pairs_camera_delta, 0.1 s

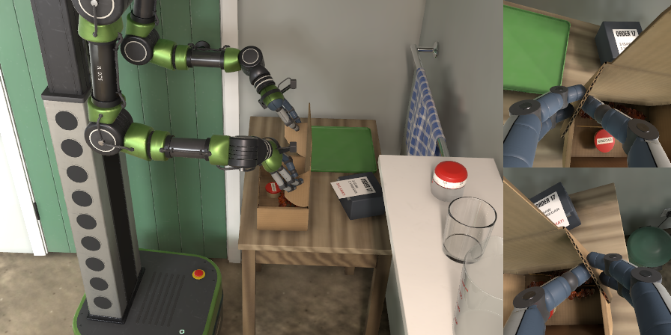R 120 30 1854, 61 55 57, -6 75 -66, 1, tips 0 -4 144, 12 8 147, -12 20 146. L 132 -123 2047, 60 72 35, -3 46 -89, 0, tips 0 2 144, 12 -10 146, -12 -21 146. Base. Camera 1357, 0 -79 -61

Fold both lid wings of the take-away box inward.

R: position x=-1 y=-6 z=+5 rotation rx=+7.0 ry=+6.5 rz=+6.4 grip=-1 thumb thumb_x=+0 thumb_y=+4 thumb_z=-2 index index_x=+0 index_y=-9 index_z=-4 middle middle_x=+0 middle_y=-2 middle_z=+0 | L: position x=-1 y=+4 z=-6 rotation rx=-7.0 ry=-7.7 rz=-4.0 grip=-1 thumb thumb_x=+0 thumb_y=-8 thumb_z=-4 index index_x=+0 index_y=+10 index_z=-4 middle middle_x=+0 middle_y=+6 middle_z=-2 | base forward=+0 left=+0 turn_left=+0.0
